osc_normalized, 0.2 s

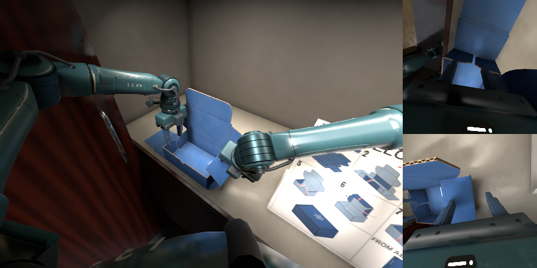R 420 -25 97, 46 10 -88, -37 -88 -29, 70. L 527 210 81, -9 -1 -100, 91 -41 -7, 54. Base. Head 12 42. Camera 108 16 506, 73 15 -67, 20 -98 0

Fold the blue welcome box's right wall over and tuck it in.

[0.086, 0.093, -0.024, -0.026, -0.091, 0.049, -0.27, 0.000, 0.000, 0.000, 0.000, 0.000, 0.000, -0.01, 0.000, 0.000, 0.000, 0.000, 0.000]
